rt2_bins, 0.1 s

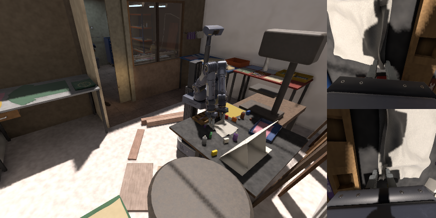R 344 -327 830, 25 -3 -97, 97 -1 25, 22. L 364 -170 831, 25 -3 -97, -96 12 -25, 22. Base. Camera 989 -1538 1759, -64 58 -51, 67 74 0

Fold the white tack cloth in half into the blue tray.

0 125 129 134 129 130 125 178 125 129 134 128 131 128 178 128 128 128
